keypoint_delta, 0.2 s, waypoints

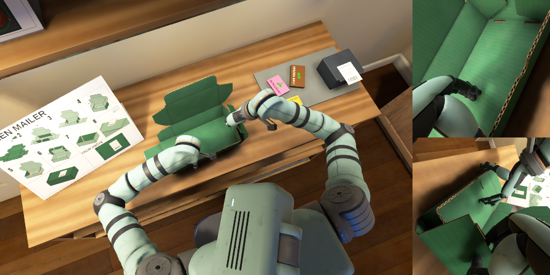R 74 913 383, 2 92 40, -93 16 -32, 0, tips 14 26 91, 17 39 90, 5 38 53. L -72 976 266, 3 94 -33, 10 -34 -94, 81, tips 13 6 103, 18 -89 104, 4 -89 105. Base. Camera 1826, -3 94 33, 100 3 0

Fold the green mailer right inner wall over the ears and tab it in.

R524505513484503494484500494t504513494i503489490m500500500 L499515504501490491503500487t499499500i500500501m502481496
